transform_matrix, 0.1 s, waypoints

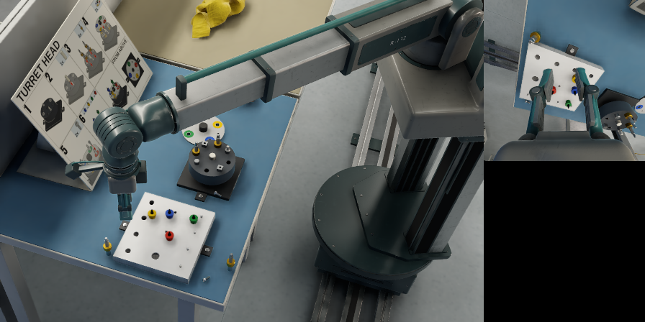R 788 367 906, 0 0 -100, 0 -100 0, 34. Camera 725 1187 2065, -13 -62 -78, -99 12 7
matrix: 1.000 0.001 0.002 0.788 0.001 -1.000 -0.002 0.367 0.002 0.002 -1.000 0.906; gripper: 0.034

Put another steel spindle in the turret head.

matrix: 1.000 0.000 0.000 0.832 0.000 -1.000 0.000 0.414 0.000 0.000 -1.000 0.886
